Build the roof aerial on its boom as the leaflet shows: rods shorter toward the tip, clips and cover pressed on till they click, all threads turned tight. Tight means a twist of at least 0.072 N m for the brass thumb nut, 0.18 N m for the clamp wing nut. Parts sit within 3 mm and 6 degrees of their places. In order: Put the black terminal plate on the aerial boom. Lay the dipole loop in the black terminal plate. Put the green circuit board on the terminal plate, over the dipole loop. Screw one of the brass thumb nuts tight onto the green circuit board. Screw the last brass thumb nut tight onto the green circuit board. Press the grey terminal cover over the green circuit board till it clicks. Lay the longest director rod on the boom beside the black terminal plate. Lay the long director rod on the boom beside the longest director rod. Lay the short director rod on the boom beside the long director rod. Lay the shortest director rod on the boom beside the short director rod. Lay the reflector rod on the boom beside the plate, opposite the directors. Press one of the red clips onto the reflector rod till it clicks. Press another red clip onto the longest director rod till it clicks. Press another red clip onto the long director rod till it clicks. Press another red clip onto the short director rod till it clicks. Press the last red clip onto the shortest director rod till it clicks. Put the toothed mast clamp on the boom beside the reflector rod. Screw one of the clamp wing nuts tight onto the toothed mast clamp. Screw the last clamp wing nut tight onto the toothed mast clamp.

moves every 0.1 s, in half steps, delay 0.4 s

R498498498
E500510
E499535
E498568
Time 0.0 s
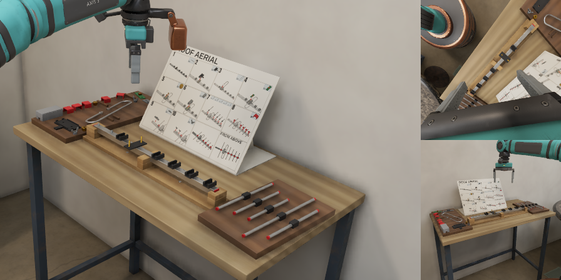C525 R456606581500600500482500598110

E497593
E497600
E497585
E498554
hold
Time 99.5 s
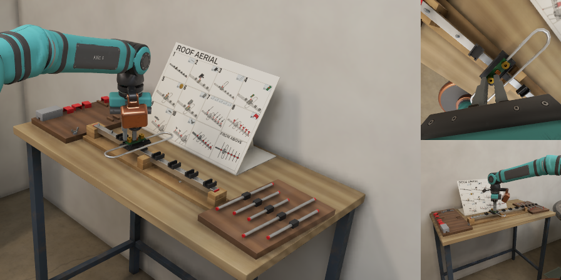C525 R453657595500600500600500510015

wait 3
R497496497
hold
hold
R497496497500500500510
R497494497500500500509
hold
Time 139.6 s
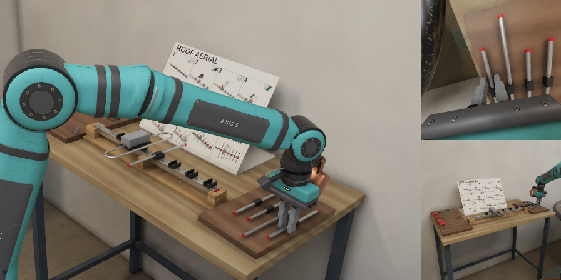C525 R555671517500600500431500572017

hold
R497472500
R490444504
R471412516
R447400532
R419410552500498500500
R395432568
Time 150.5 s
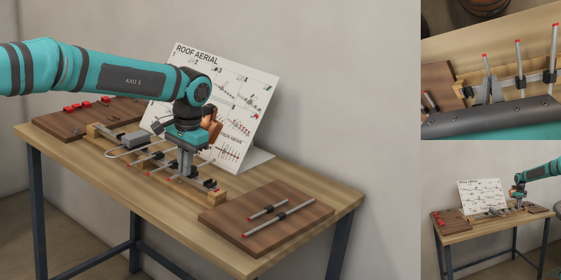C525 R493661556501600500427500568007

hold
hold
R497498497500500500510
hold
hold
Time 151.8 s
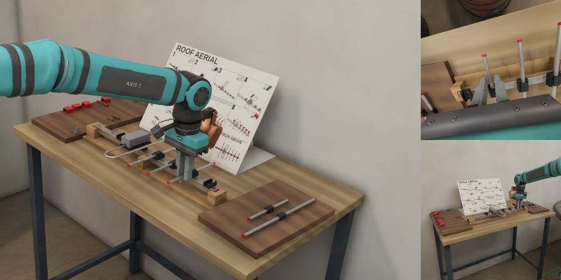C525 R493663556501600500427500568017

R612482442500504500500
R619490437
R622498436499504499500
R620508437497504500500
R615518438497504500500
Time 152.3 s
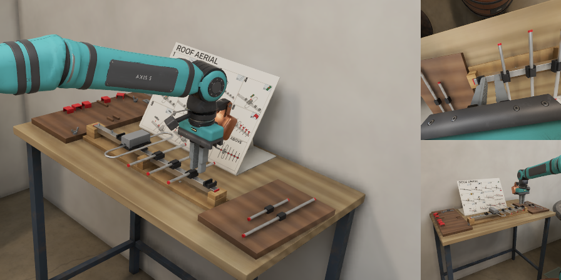C525 R504654550500600501427500569017

R599534447499504499500
R578546459
R545550474
R520544488
R504526496
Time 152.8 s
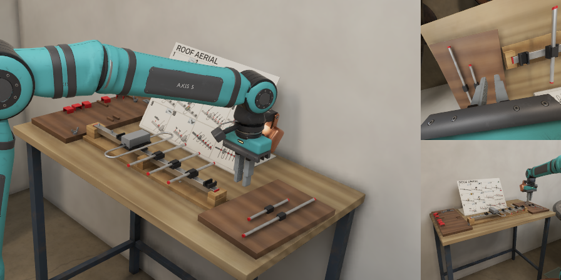C525 R531655537499600500429500571017

R500510497500500500500
hold
R499498499
hold
hold
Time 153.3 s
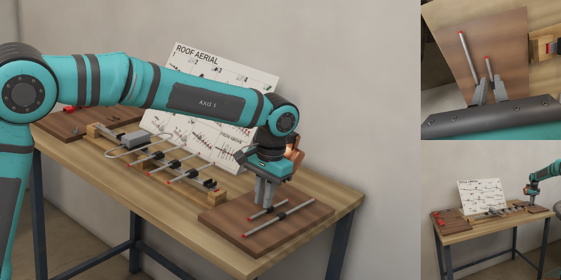C525 R542665531500600500430500572017

hold
R499512499
R499524499501502499500
R499532499
R499526499
R499516499
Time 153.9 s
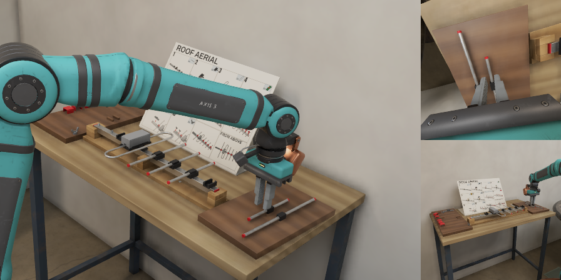C525 R542665531500600500430500572017

hold
hold
hold
R499496499500500500484
hold
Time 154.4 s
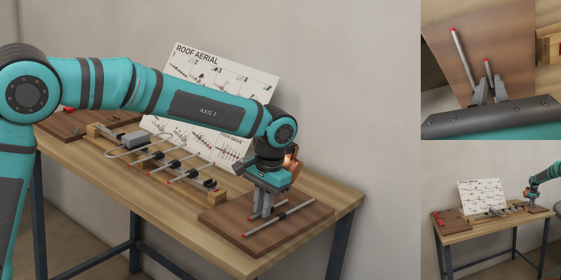C525 R542671531500600500431500572017

hold
R499498499
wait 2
R496476499
R492452500
R477426506500498500500
R459416514
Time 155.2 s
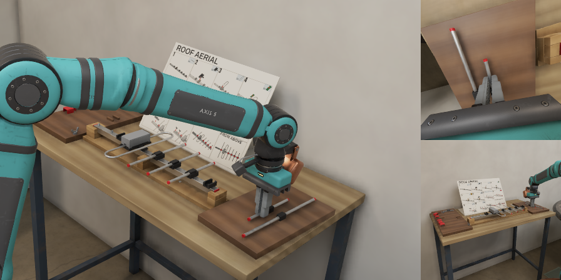C525 R542671531500600500431500572007

R428426525500496500500
R400442534500494500500
R382468541
R377488543500494500500
R388504540
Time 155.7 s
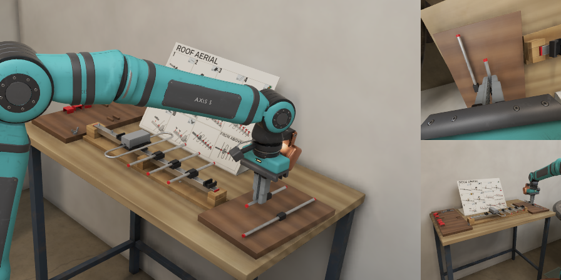C525 R538660533500600500430500572007

R405512534501496501500
R434520521
R461524511
R483520505
hold
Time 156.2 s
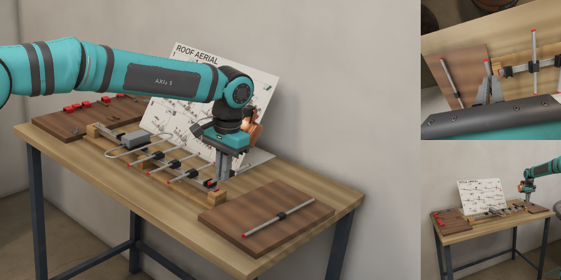C525 R514653542501600499427501569007

hold
hold
hold
R499500499
R499502499
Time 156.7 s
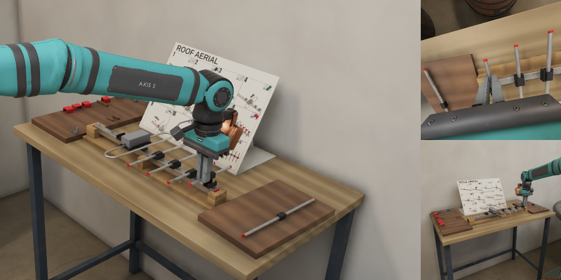C525 R505658545500600500427500568007

R499506499
R497508497
R497510497
R499508499
R499508499
R499508499
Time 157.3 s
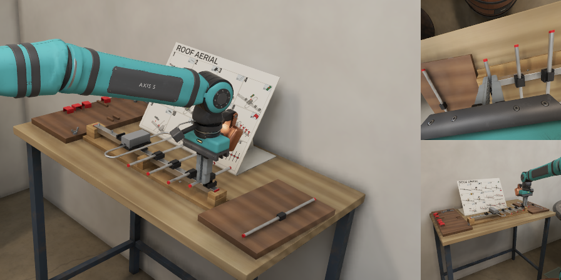C525 R505659545500600500427500568007

R499510499
R499508499
R499506499
hold
hold
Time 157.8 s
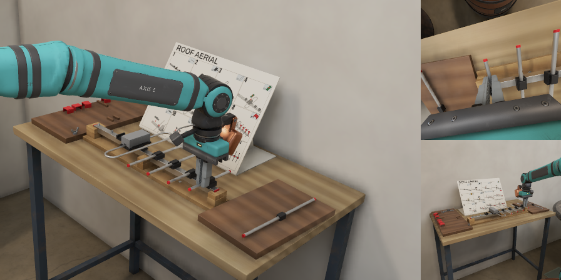C525 R505662545500600500427500568007

R500498497500500500510
hold
hold
hold
hold
hold
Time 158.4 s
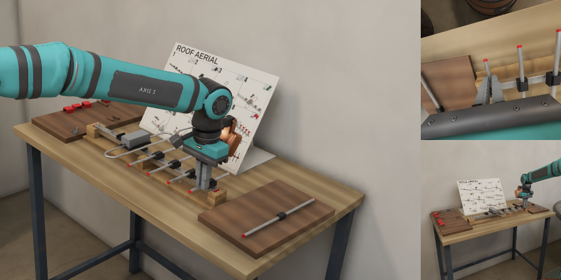C525 R505663545500600500427500568013

R497474497
R506454495
R540456479
R581478460500502500500
R612496445499504501500
R625498438499506501500
R629500435
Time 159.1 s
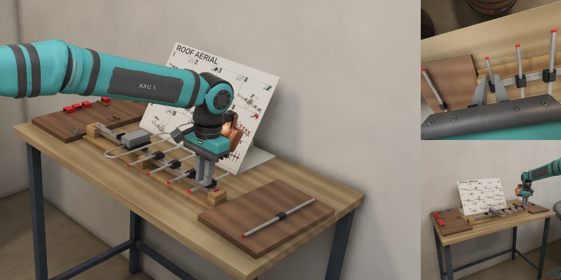C525 R506658544500600500427500568017

R627504435500504500500
R616514441
R598524451500504497500
R562534469
R530536484
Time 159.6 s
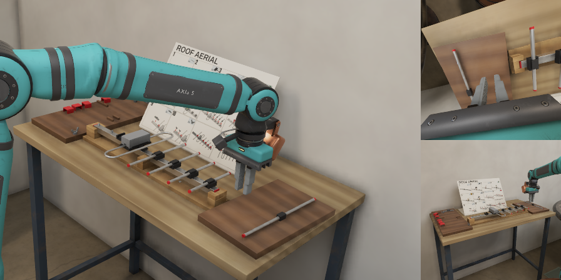C525 R532657532499600500429499570017

R506526494499500499500
hold
hold
hold
R499512499
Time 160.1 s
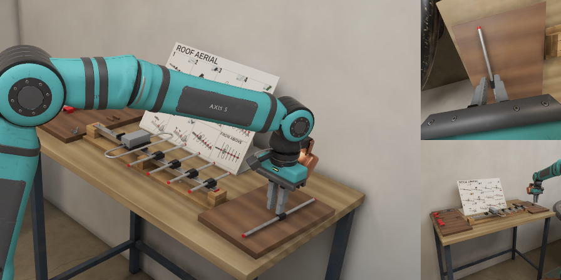C525 R548664524500600500430500572017

R500526500500502500500
R500532500
R497528500
R496516499
hold
hold
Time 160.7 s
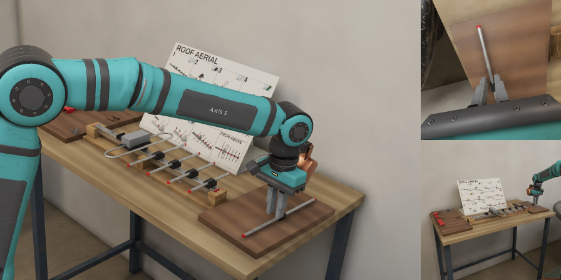C525 R549667524500600500431500572017

R499498499501500499484
hold
R499496499
hold
hold
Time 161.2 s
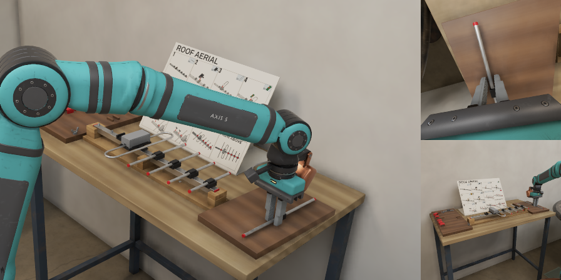C525 R548671524500600500431500572017

hold
R499472499
R496442502
R486404509
R471386519
R446382537
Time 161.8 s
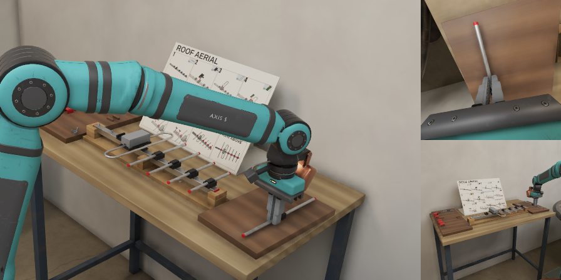C525 R548671524500600500431500572007

R422392556500498500500
R400422573
R386448584
R377476590500498503500
R374490589
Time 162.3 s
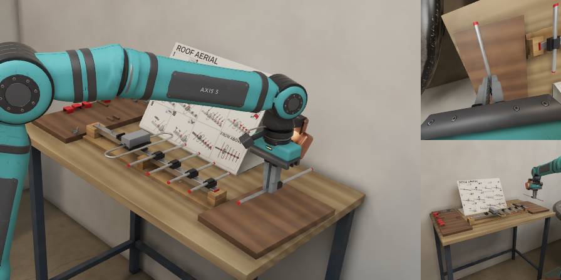C525 R542649529501600500431500572007

R374498589501496501500
R373498591
R373498591
R374498591501498501500
R374500591
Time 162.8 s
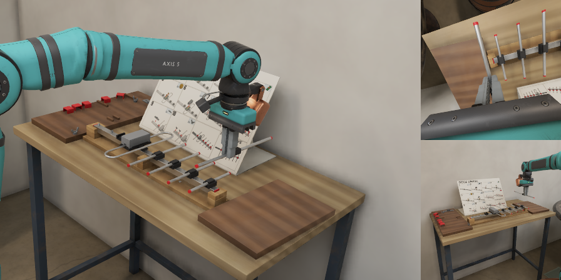C525 R516640548500600499430501571007

R373498591501498501500
R373500590501498501500
R374500591
R372502592501498501500
R375506592
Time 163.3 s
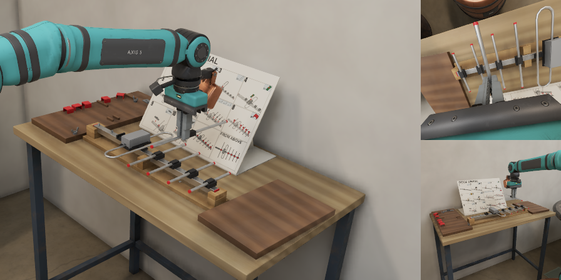C525 R488640569501600499428501570007

R376518590501498501500
R380532586
R397556572501498501500
R422572554
R454576532
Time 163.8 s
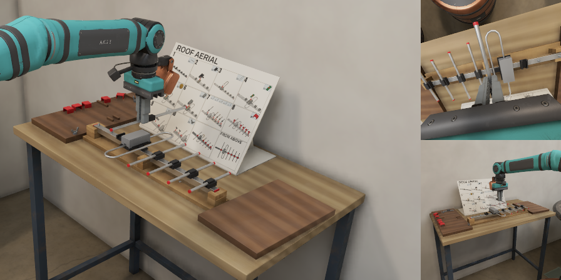C525 R459641590501600499427501569007

R478562515
R491536502
hold
R499502499
hold
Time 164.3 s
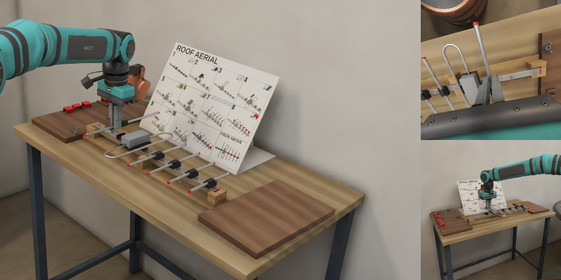C525 R441655604500600499427501568007

hold
hold
hold
R499500499
R499504499
R499506499
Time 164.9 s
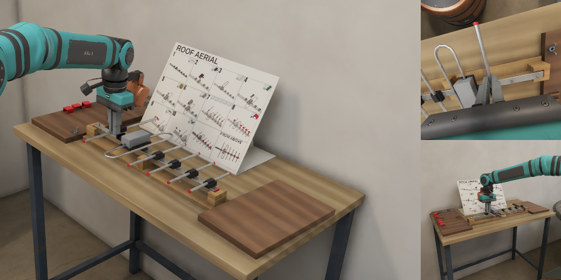C525 R441658604500600500427500568007

R499508499
R499508499
R499508499
R499508496
R499508496
R499508499
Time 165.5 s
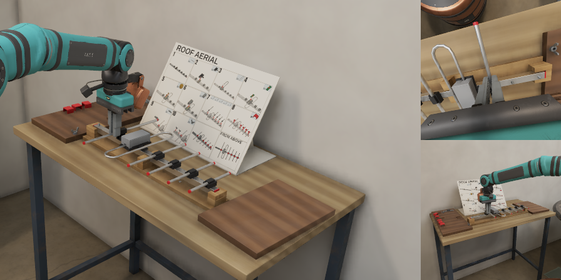C525 R441660604500600500427500568007

R499508499
R499506499
hold
hold
R499498499500500500510
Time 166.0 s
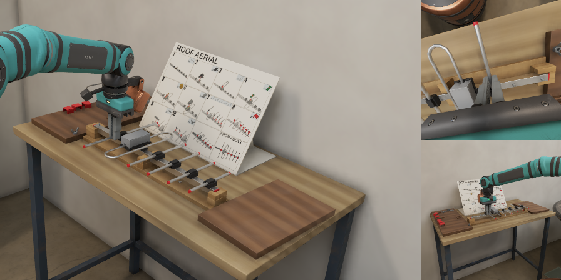C525 R441662604500600500427500568007

hold
hold
hold
hold
hold
R497474500
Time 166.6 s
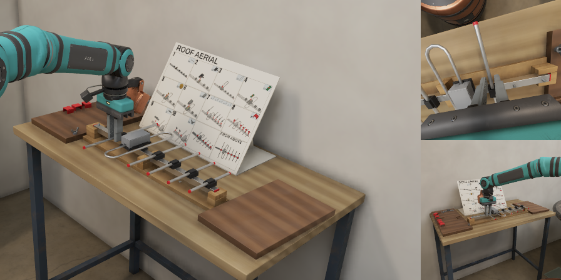C525 R441663604500600500427500568017

R490454507
R465454538
R435476574500500500506
R411494604
R404498614501500501513
R401496616
R399498618501502501507
